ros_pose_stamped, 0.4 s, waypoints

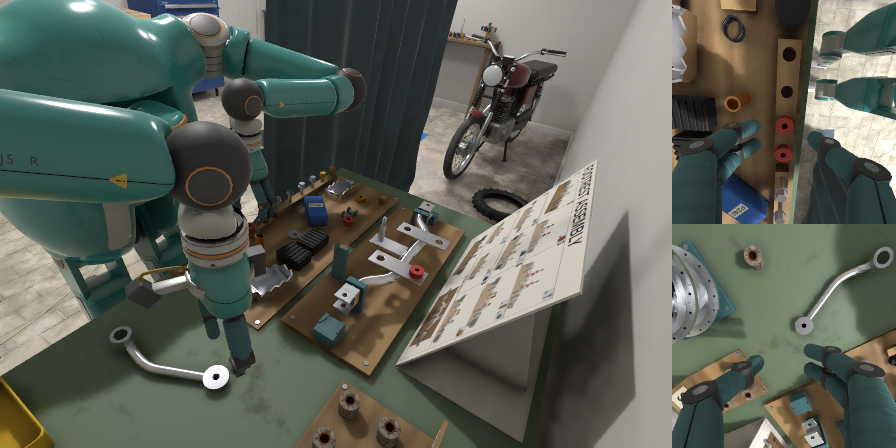R 521 -173 968, 0 1 -100, -90 44 1, 43, tips 0 -31 146, 12 29 146, -12 29 147. L 270 115 905, 0 0 -100, -100 0 0, 51, tips 0 35 146, 12 -33 146, -12 -33 147. Base. Camera 748 -351 1346, -40 71 -57, 83 54 9
right_pose: {position: {x: 0.5207, y: -0.1727, z: 0.9682}, orientation: {x: -0.529, y: 0.848, z: 0.004, w: 0.001}}
right_gripper: {position: 0.0430}
right_thumb: {thumb_x: 0.0000, thumb_y: -0.0307, thumb_z: 0.1458}
right_index: {index_x: 0.0115, index_y: 0.0294, index_z: 0.1462}
right_middle: {middle_x: -0.0115, middle_y: 0.0295, middle_z: 0.1466}
left_pose: {position: {x: 0.2698, y: 0.1148, z: 0.9046}, orientation: {x: -0.706, y: 0.708, z: 0.001, w: 0.001}}
left_gripper: {position: 0.0507}
left_thumb: {thumb_x: 0.0000, thumb_y: 0.0346, thumb_z: 0.1457}
left_index: {index_x: 0.0115, index_y: -0.0334, index_z: 0.1464}
left_middle: {middle_x: -0.0115, middle_y: -0.0331, middle_z: 0.1467}
base: {forward: 0.0000, left: 0.0000, turn_left: 0.000}

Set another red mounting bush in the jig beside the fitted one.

right_pose: {position: {x: 0.5208, y: -0.1726, z: 0.9684}, orientation: {x: -0.529, y: 0.848, z: 0.004, w: 0.001}}
right_gripper: {position: 0.0431}
right_thumb: {thumb_x: 0.0000, thumb_y: -0.0306, thumb_z: 0.1459}
right_index: {index_x: 0.0115, index_y: 0.0292, index_z: 0.1462}
right_middle: {middle_x: -0.0115, middle_y: 0.0294, middle_z: 0.1466}
left_pose: {position: {x: 0.2676, y: 0.1160, z: 0.8733}, orientation: {x: -0.706, y: 0.708, z: 0.001, w: 0.001}}
left_gripper: {position: 0.0364}
left_thumb: {thumb_x: 0.0000, thumb_y: 0.0269, thumb_z: 0.1457}
left_index: {index_x: 0.0115, index_y: -0.0258, index_z: 0.1465}
left_middle: {middle_x: -0.0115, middle_y: -0.0255, middle_z: 0.1467}
